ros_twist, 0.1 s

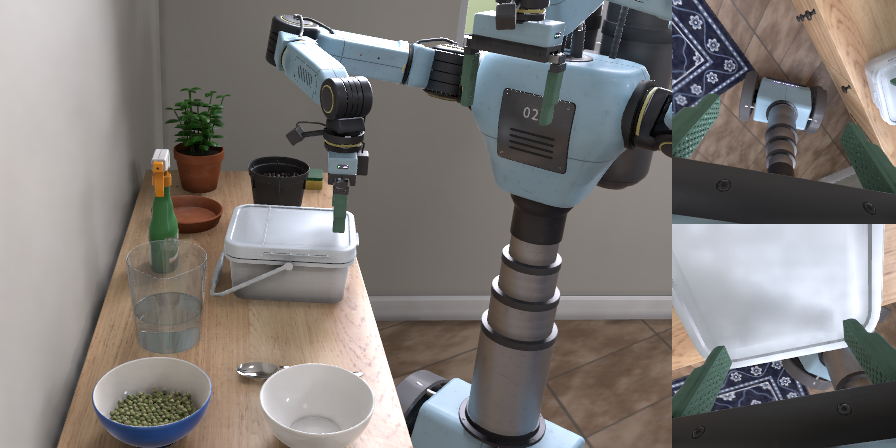R 396 -212 141, 0 0 -100, -77 -63 0, 102. L 422 86 405, 0 0 -100, 0 -100 0, 110. Camera 1393 537 678, -73 -55 -41, -62 78 6

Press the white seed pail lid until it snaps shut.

right_twist: {linear: {x: -0.043, y: 0.049, z: 0.169}, angular: {x: 0.00, y: 0.00, z: 0.00}}
right_gripper: {position: 0.102}
left_twist: {linear: {x: 0.000, y: 0.000, z: 0.000}, angular: {x: 0.00, y: 0.00, z: 0.00}}
left_gripper: {position: 0.110}
